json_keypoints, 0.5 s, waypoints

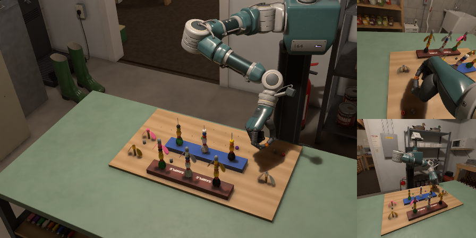R 599 -156 93, 35 29 -89, 64 -77 0, 2, tips 18 33 106, 18 57 108, 6 43 68, -10 41 61, -22 40 55. Base. Camera 1659 -247 1054, -77 -14 -62, -13 99 -6
{"arm": {"points": [556.5, -190.9, 199.9, 591.8, -147.2, 93.3, 605.8, -164.1, 93.3], "thumb": [17.6, 33.5, 106.3], "index": [18.4, 57.4, 108.0], "middle": [6.4, 43.4, 68.3], "ring": [-9.9, 40.6, 61.2], "little": [-21.7, 40.4, 55.0]}, "base": [0.0, 0.0, 0.000]}

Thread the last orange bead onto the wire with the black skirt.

{"arm": {"points": [557.6, -274.4, 266.2, 596.7, -234.7, 159.5, 608.6, -251.5, 159.5], "thumb": [17.8, 35.0, 104.9], "index": [18.7, 54.4, 106.6], "middle": [6.4, 43.4, 68.1], "ring": [-10.1, 40.3, 61.6], "little": [-21.5, 40.3, 54.9]}}
